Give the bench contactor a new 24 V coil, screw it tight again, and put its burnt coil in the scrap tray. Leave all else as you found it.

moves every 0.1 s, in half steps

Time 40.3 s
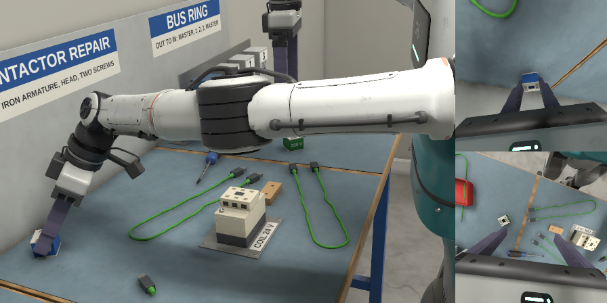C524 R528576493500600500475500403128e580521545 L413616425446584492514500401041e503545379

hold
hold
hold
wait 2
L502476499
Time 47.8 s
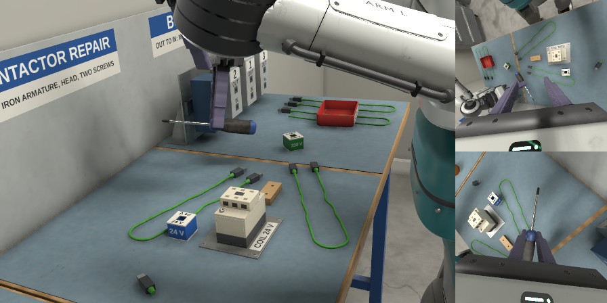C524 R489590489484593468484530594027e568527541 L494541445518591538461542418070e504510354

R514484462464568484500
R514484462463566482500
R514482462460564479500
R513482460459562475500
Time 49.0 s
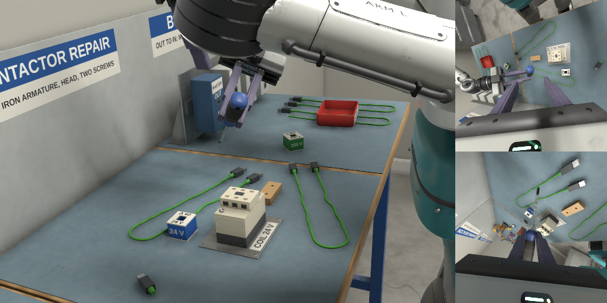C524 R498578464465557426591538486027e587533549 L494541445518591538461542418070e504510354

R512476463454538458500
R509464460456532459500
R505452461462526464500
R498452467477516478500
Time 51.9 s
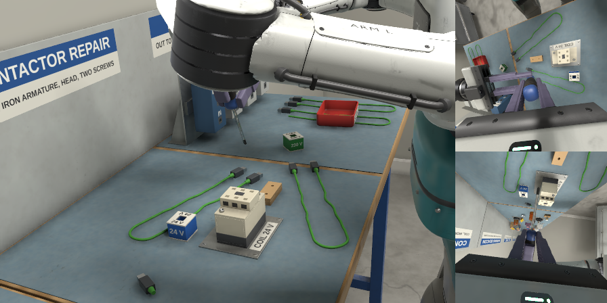C524 R498566454461542418590500457027e588532550 L498561453518591538461542418029e501519357

hold
hold
hold
R505494509
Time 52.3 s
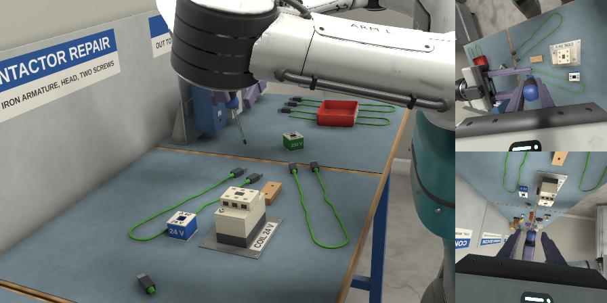C524 R498566454461542418590500457056e588532550 L498561453518591538461542418029e501519357

R513486528
R524474551 L508500491496510507500
R534464571 L518500476489528518500
R534462571 L526498463479546527500
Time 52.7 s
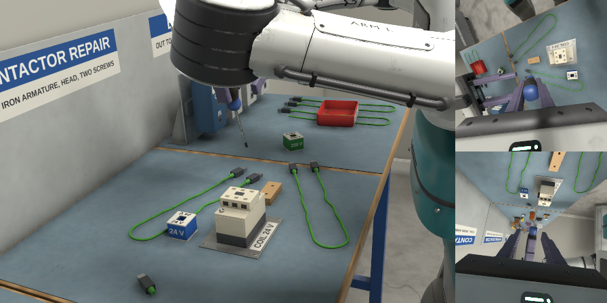C524 R503560464461542418590500457056e598533551 L500561451516593533451536421029e502517357

R525470555 L532496453472558532500
R516484533 L532500448467562529500
R506492513 L531508451468560525500e512468526
L524516463476546516500
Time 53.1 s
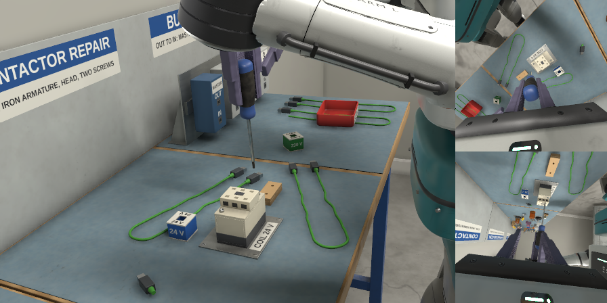C524 R507556472461542418590500457056e604533552 L507561440503600507415506447029e504510362

L513524479486524509500
L504522493494508502500
R500502500
hold
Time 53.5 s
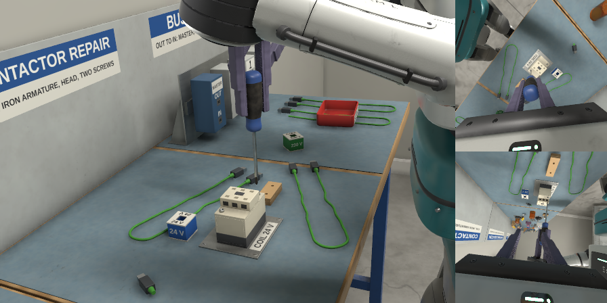C524 R507556472461542418590500457056e604533552 L508565438500600500410500457029e504510364

hold
hold
L500514500500524500500
L500528500500542500500
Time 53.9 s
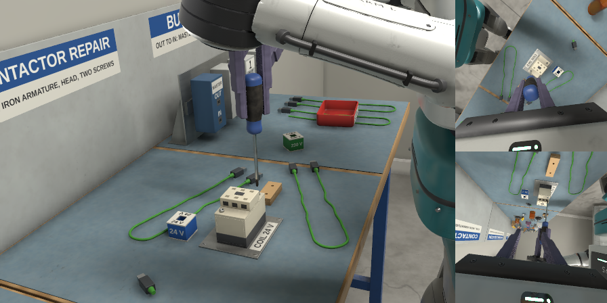C524 R507556472461542418590500457056e604533552 L509567438500600500405500468029e504511364

L500528500500530500500
L500520500500504500500
L500510500500454500500
L500508500500410500500e505484496
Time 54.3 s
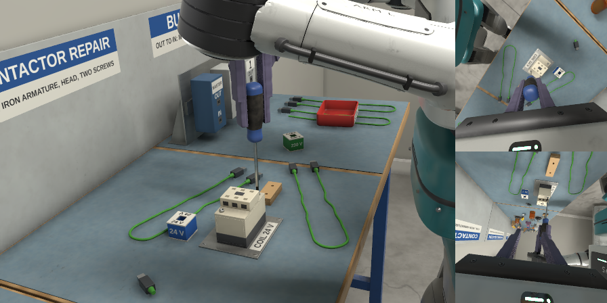C524 R507556472461542418590500457056e604533552 L509570438500600500411500454029e503513364

L498508501500390500500e507478496
L498508501500386500500e507480496
L500508500500384500500e507482496
L500504500502384499500e509478495
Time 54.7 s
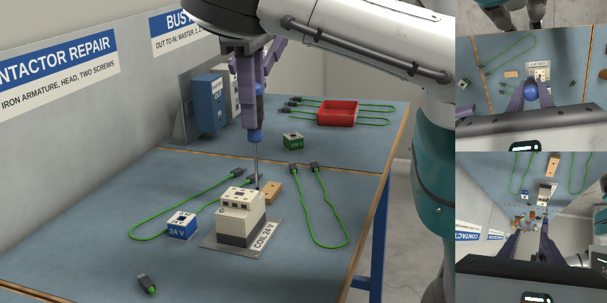C524 R507556472461542418590500457056e604533552 L508570438500600500476500403029e505508363

L500504500502386499500
L500504500500386500500
L500504500500384500500
L500504500500384500500e514472498
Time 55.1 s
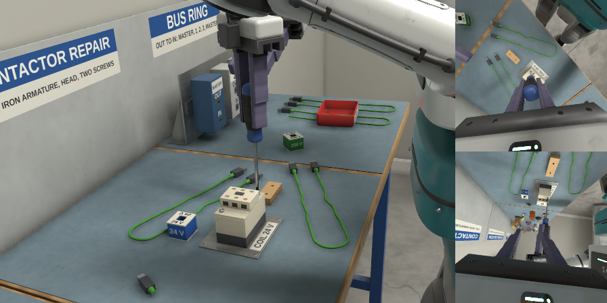C524 R507556472461542418590500457056e604533552 L508570438500600500557500418029e507504363

L500504500500386500500
L501504502500386500500
L501504502501384502500e517470501
L500504500501384502500
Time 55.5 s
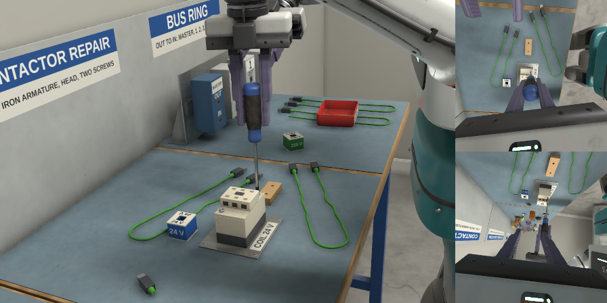C524 R507556472461542418590500457056e604533552 L509570438500600500599500490029e510497363

L500504500500386500500e520468502
L498504501500386500500
L500504500500386500500
L500504500501384502500e528466508
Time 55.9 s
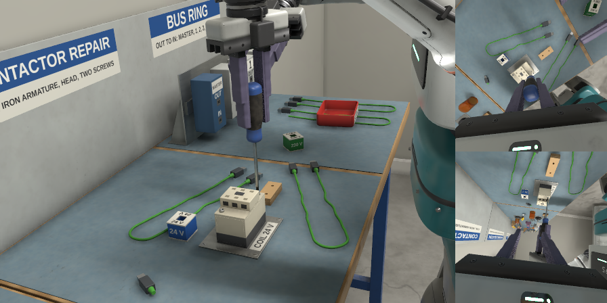C524 R507556472461542418590500457056e604533552 L509570438500600500574500568029e514491364

L500504500501384502500
L499504502500386500500
L499504502500386500500e532466517
L498504501500384500500
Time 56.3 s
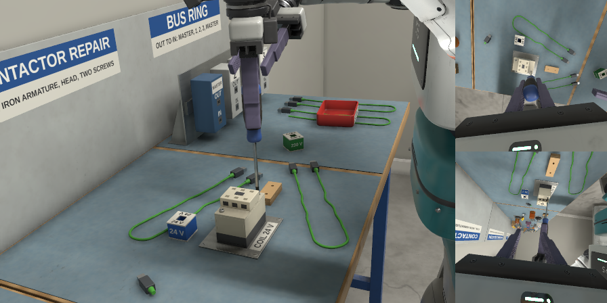C524 R507556472461542418590500457056e604533552 L508570438501600500497500600029e521484366

L500504500501384502500
L500504500500386500500
L498504501500386500500
L498504501500392500500
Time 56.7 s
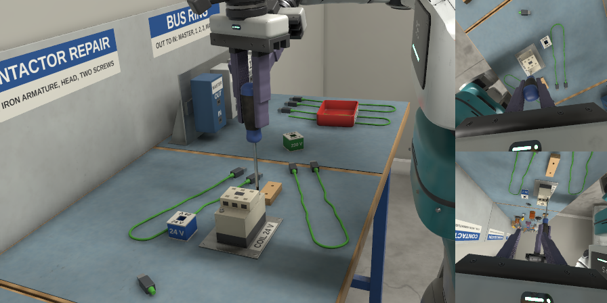C524 R507556472461542418590500457056e604533552 L508570438500600501423500564029e528477370

L501504502498432501500
hold
L500506500500494500500
hold
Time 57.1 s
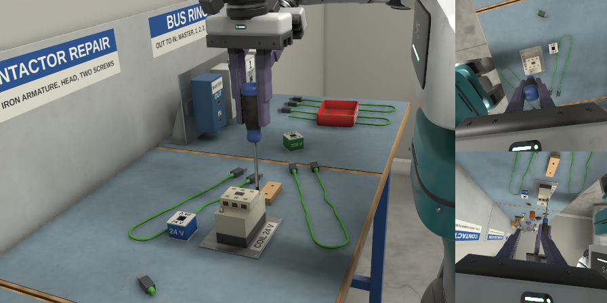C524 R507556472461542418590500457056e604533552 L508570438500600500412500547029e532475372

hold
L500496500
L500490500500508500500
L500488500500548500500e491504490
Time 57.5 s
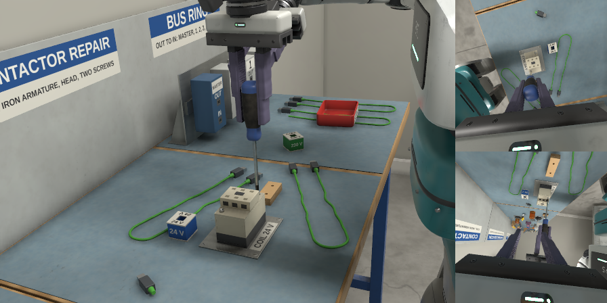C524 R507556472461542418590500457056e604533552 L508569438500600500416500554029e532475371

L500494500500590500500
L500500500500610500500
L500500500500614500500
L500500500500614500500
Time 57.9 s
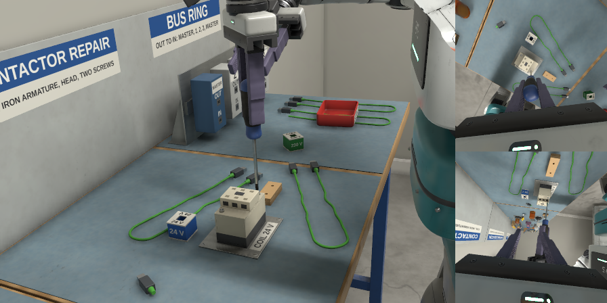C524 R507556472461542418590500457056e604533552 L508569438500600500482500598029e524480367

L500500500500614500500
L500500500500614500500e471530486
L500500500500614500500
L502500499500616500500
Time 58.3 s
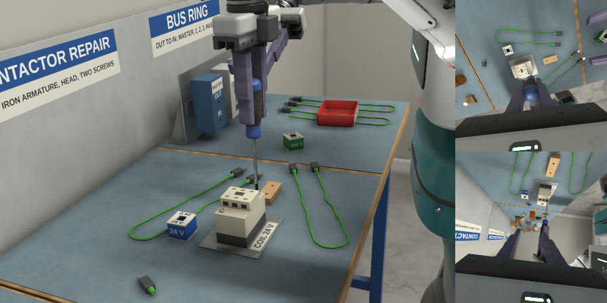C524 R507556472461542418590500457056e604533552 L508569438500600500563500577029e517488364

L502500499500616500500
L500500500500614500500e479528494
L500500500500614500500
L500500500500614500500
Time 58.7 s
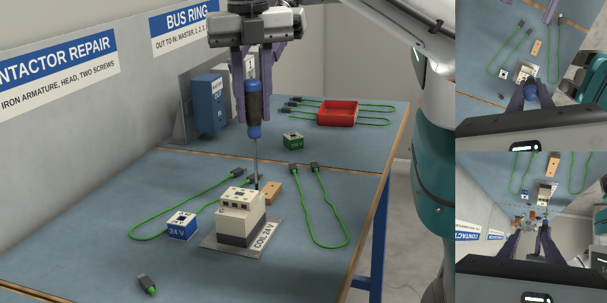C524 R507556472461542418590500457056e604533552 L509569438499600500600501502029e512494363

L500500500499614498500
L498500501499614498500e485526500
L498500501500616500500
L500498500501616502500
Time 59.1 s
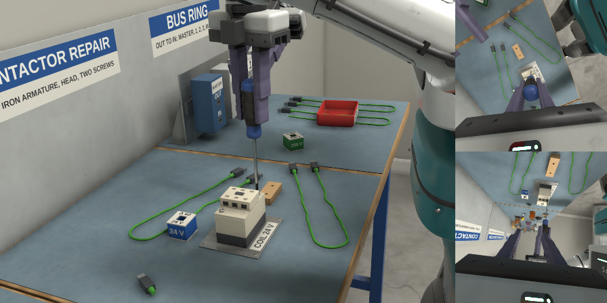C524 R507556472461542418590500457056e604533552 L508569438500600500566500425029e508501362

L500500500500614500500
L500500500498614501500e489524504
L500500500498616501500
L502500499500616500500
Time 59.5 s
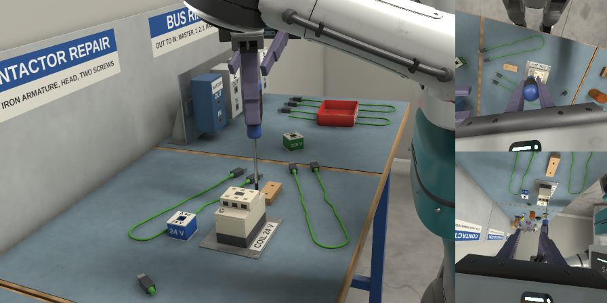C524 R507556472461542418590500457056e604533552 L508569438500600500485500401029e505507363

L500502500500606500500e492520502
L500508500500566500500
L501514502500516500500
L500510500500456500500
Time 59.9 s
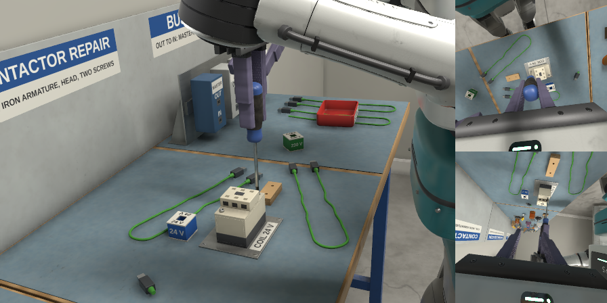C524 R507556472461542418590500457056e604533552 L508570438500600500453500412029e504510363

L500504500500408500500
L500504500500388500500e510476497
L500504500500384500500
L500504500500384500500
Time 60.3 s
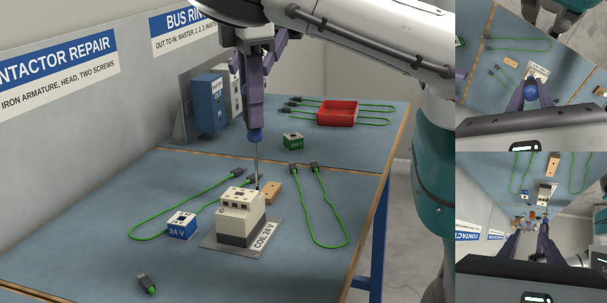C524 R507556472461542418590500457056e604533552 L508570438500600500533500406029e506506363

L500504500500384500500
L500504500500384500500e514470498
L500504500500384500500
L501504502501384502500
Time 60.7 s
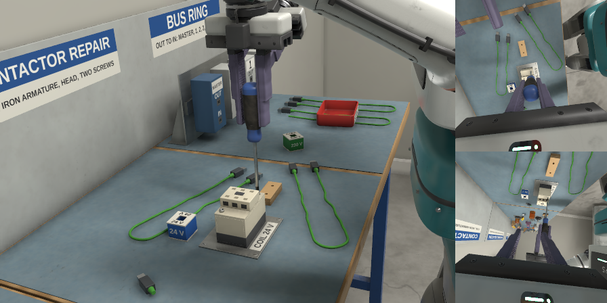C524 R507556472461542418590500457056e604533552 L508570438500600500593500464029e508500363

L501504502501384502500e518470503
L500504500500384500500
L500504500500384500500
L500504500501384502500e525466505
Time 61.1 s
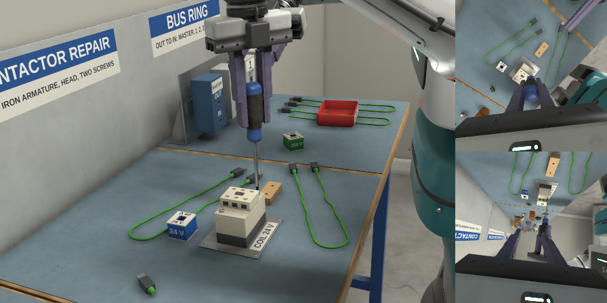C524 R507556472461542418590500457056e604533552 L509570438500600500588500548029e512494363

L500504500501384502500
L498504501500384500500
L498504501500384500500e529464512
L500504500500384500500
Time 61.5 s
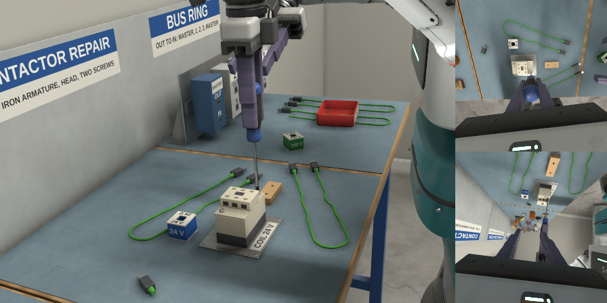C524 R507556472461542418590500457056e604533552 L508570438501600500519500598029e518487365

L501504502499384502500
L501504502499386502500
L498504501500386500500
L498504499500384500500e542468521
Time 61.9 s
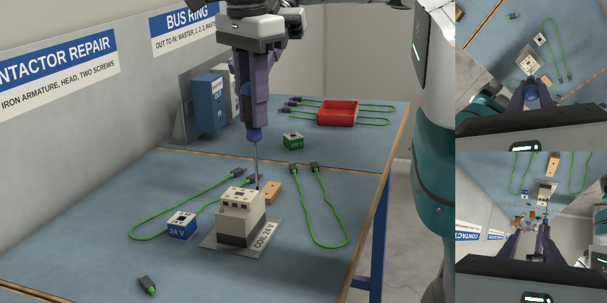C524 R507556472461542418590500457056e604533552 L508570438501600500438500579029e525480368

L500502500500392500500
L500496500499432502500
L500488500499484502500
L500488500500544500500
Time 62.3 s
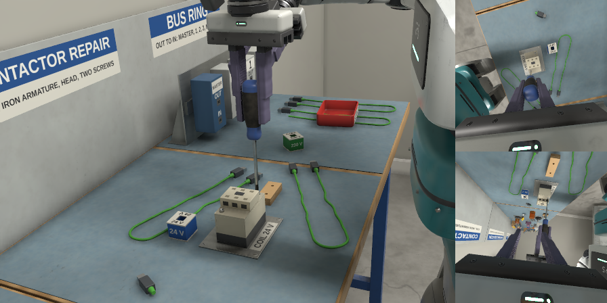C524 R507556472461542418590500457056e604533552 L508569438499600500415500553029e531476371

L500494500499592498500
L500500500500612500500
L498500501500614500500
L500500500500614500500
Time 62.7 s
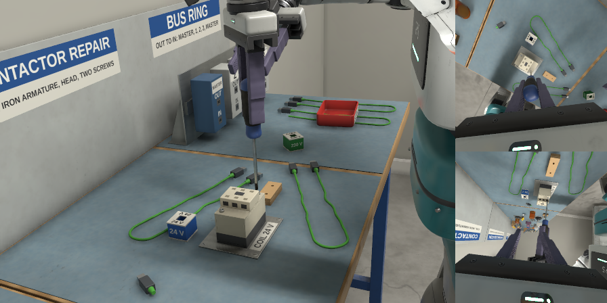C524 R507556472461542418590500457056e604533552 L508568438500600500482500598029e523482367

L500500500500614500500e469530487
L500500500500614500500
L502500499500614500500
L500500500500614500500e474530491
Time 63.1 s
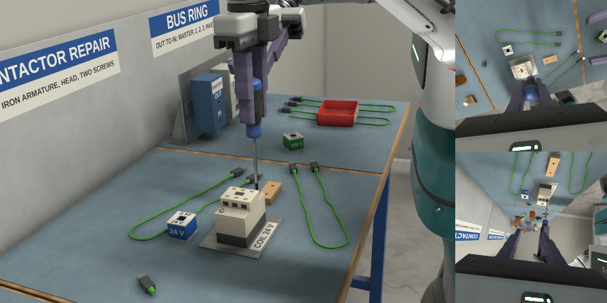C524 R507556472461542418590500457056e604533552 L509569438499600500563500577029e516489364

L500500500500614500500
L500500500499616498500
L500500500499616498500
L500500500500614500500e484526496
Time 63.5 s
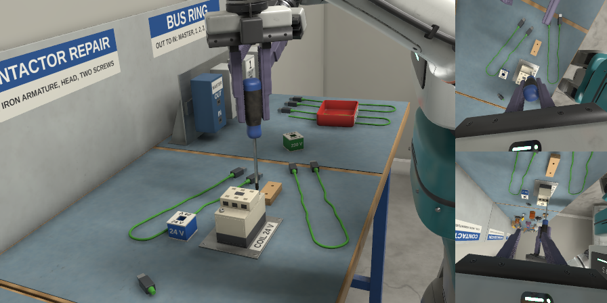C524 R507556472461542418590500457056e604533552 L508569438500600500600500502029e511496363

L500500500500614500500
L500500500500614500500
L500500500500614500500
L500500500500616500500e488524502
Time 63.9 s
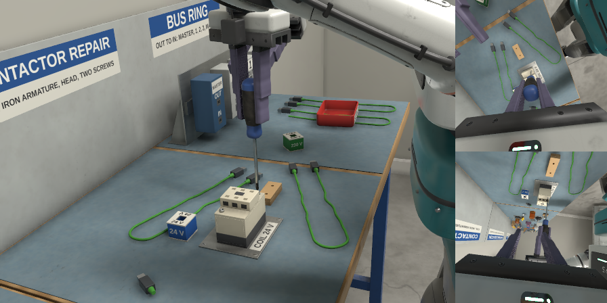C524 R507556472461542418590500457056e604533552 L508569438500600500566500425029e507502362

L500500500500616500500
L500500500500614500500
L500500500498614501500
L500500500498616501500e493518504
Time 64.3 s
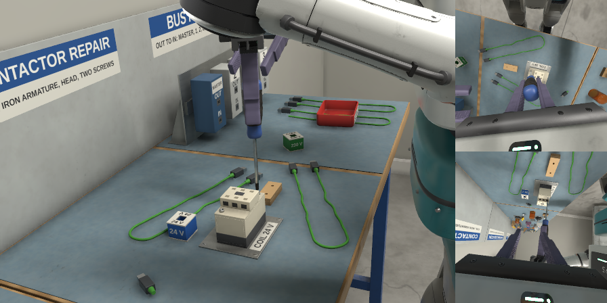C524 R507556472461542418590500457056e604533552 L508569438500600500485500401029e505508363

L500502500500608500500
L500508500500566500500
L500514500500524500500
hold
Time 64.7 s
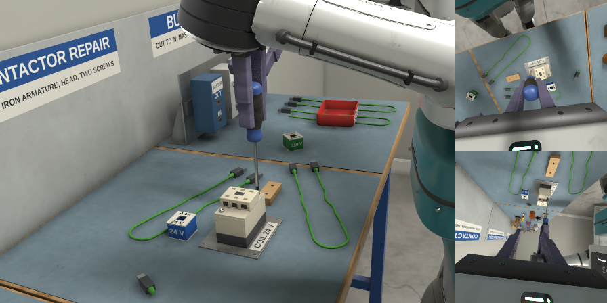C524 R507556472461542418590500457056e604533552 L508570438500600500447500415029e504511363

L500504500
hold
L500504500
L500504500500490500500
L500504500500450500500
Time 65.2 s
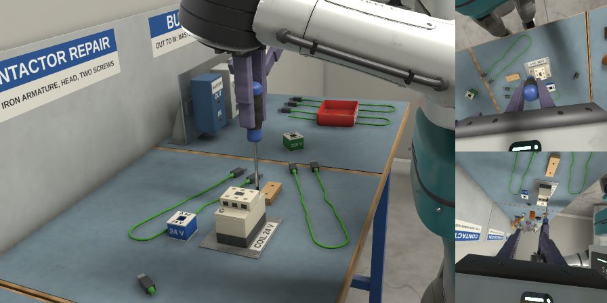C524 R507556472461542418590500457056e604533552 L508570438500600500453500412029e504511363

L500504500500408500500
L500504500500388500500e509476495
L500504500500384500500
L500504500500382500500
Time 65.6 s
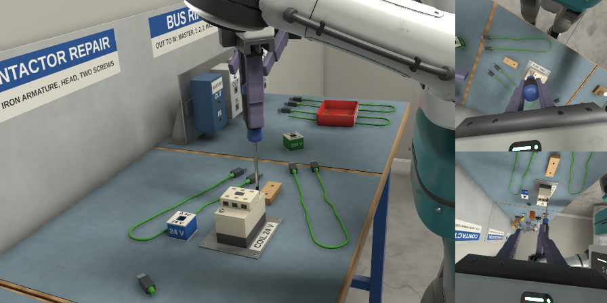C524 R507556472461542418590500457056e604533552 L508570438500600500532500405029e505507363

L500504500500382500500e511474496
L500504500500382500500
L500504500500384500500
L500504500501384502500e516470499
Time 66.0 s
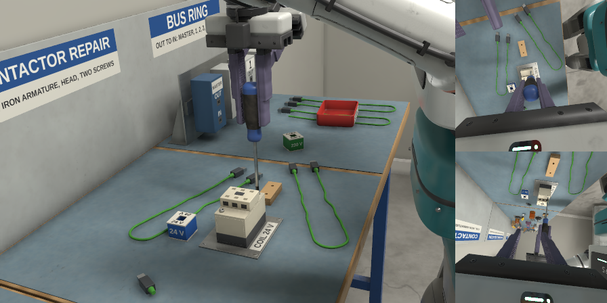C524 R507556472461542418590500457056e604533552 L508570438500600500593500463029e508502363

L500504500501382502500
L500504500500382500500
L500504500500384500500e520468504
L500504500500384500500
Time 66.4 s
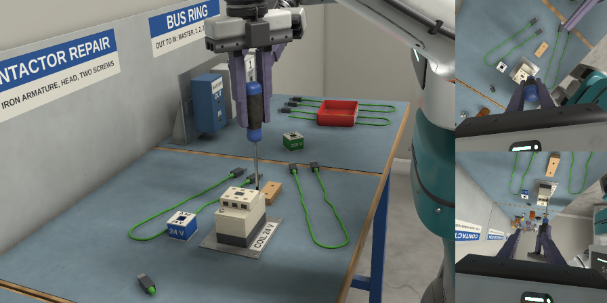C524 R507556472461542418590500457056e604533552 L509570438500600500588500547029e512495363

L501504502501382502500
L501504502500382500500
L498504501500384500500e528464510
L498504501500384500500
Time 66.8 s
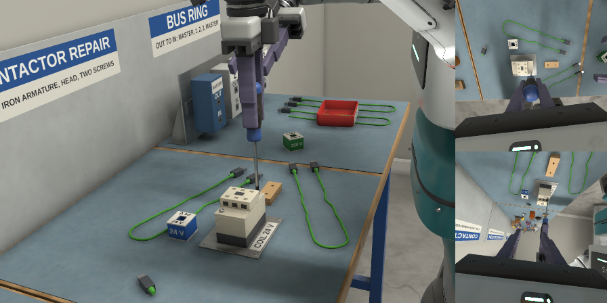C524 R507556472461542418590500457056e604533552 L509570438501600500520500598029e517488364

L500504500500382500500
L500504500499382502500
L500504500498384501500
L498504501500384500500e541468523
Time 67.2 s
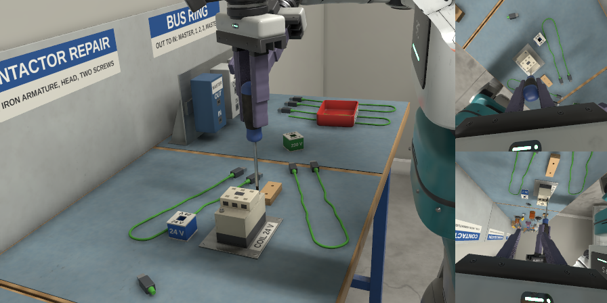C524 R507556472461542418590500457056e604533552 L509570438500600500438500579029e524481367

L498502501500392500500
L500496500500432500500
L500488500498482501500
L500488500500542500500
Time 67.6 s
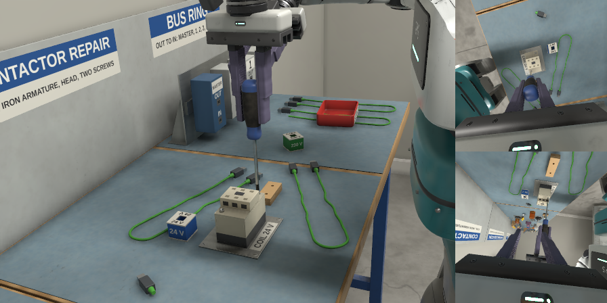C524 R507556472461542418590500457056e604533552 L509569438500600500415500553029e529477370

L500494500500592500500
L500500500500612500500
L498500501500614500500
L500500500500614500500
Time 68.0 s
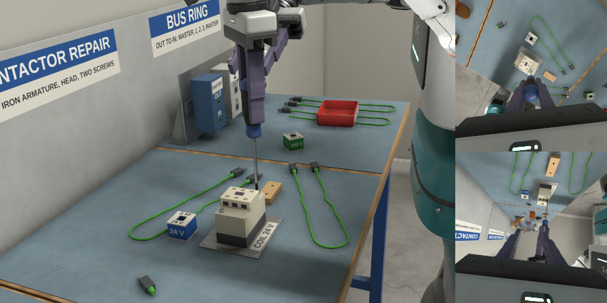C524 R507556472461542418590500457056e604533552 L508568438500600500482500598029e522483366

R500500500 L500500500502614499500e471528486
L500500500500614500500
L500500500500614500500
L500500500500614500500
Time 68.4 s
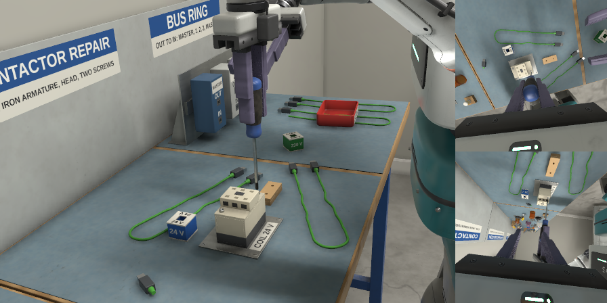C524 R507556472461542418590500457056e604533552 L508568438500600500563500577029e515490364

L499500498500614500500
L501500498500614500500e482528495
L502500499500616500500
L500500500500616500500
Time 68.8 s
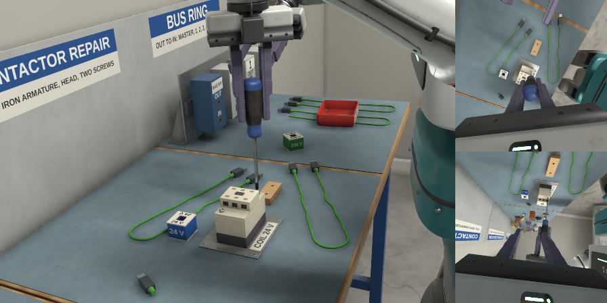C524 R507556472461542418590500457056e604533552 L509568438500600500600500501029e511497362

L498500501500614500500
L500500500500614500500e485526500
L500500500500614500500
L500500500498616501500
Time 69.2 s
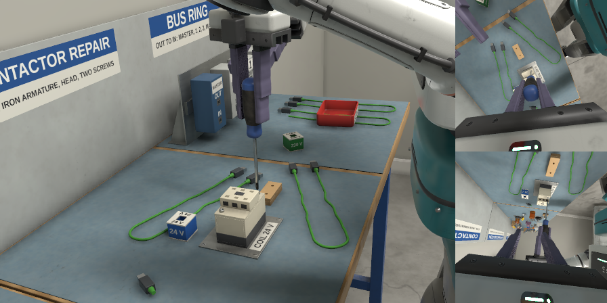C524 R507556472461542418590500457056e604533552 L508568437500600500566500425029e507503362

L500500500498616501500e489524505
L501500502500614500500
L500500500500614500500
L500500500500616500500e492520502
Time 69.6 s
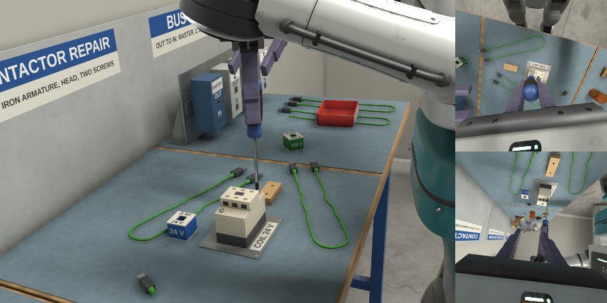C524 R507556472461542418590500457056e604533552 L508568438500600500485500401029e504509363

L500502500500608500500
L500508500498566501500
L500514500498516501500
L500510500500456500500
